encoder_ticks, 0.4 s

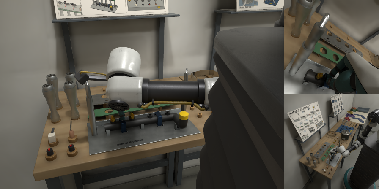R joints -8 8 97 -29 -82 81, 336 -375 53, 0 -1 -100, 23 -97 1, 0, tips 14 42 124, 17 51 126, 7 45 63, -10 43 56, -22 42 51. Torso joints 463. Base. Camera 191 156 393, 13 -89 -44, -99 -14 -2
1956,2137,3154,1716,1119,2966,0,14,42,124,17,51,126,7,45,63,-10,43,56,-22,42,51,463,0,0,2048

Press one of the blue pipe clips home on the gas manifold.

1955,2136,3159,1718,1116,2965,0,17,56,119,19,38,120,7,45,63,-11,43,56,-21,42,51,462,0,0,2048
